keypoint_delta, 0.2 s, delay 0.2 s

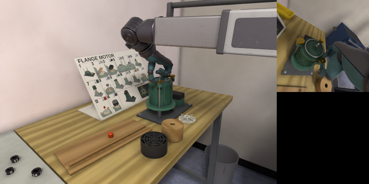R 78 202 688, 0 100 1, 90 0 44, 0, tips 14 32 106, 19 63 104, 7 33 70, -8 29 64, -17 31 56. Base. Camera 1194, -1 33 94, 100 4 0

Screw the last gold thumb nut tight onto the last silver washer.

R500501501503499501495499497t502503498i500498499m500500500l500500500 B500500500
